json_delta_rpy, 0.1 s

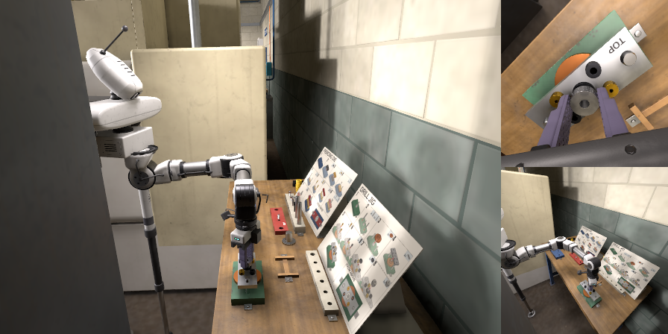R 738 -232 91, 0 0 -100, 19 98 0, 31. Camera 1011 -1083 699, -27 91 -32, 96 28 -3

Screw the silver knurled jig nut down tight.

{"arm": {"grip": 0.42}}
